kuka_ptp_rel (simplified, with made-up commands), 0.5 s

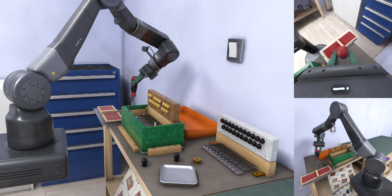R joints -23 49 61 40 96 -125, 501 285 172, -59 44 -68, 60 80 0, 32. Torso joints 487. Base. Camera 160 -893 387, 32 92 -23, 95 -32 1

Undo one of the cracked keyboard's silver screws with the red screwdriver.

PTP_REL {A1 -6.22, A2 -6.23, A3 6.31, A4 -14.45, A5 -13.28, A6 5.90}
GRIP(0.0)
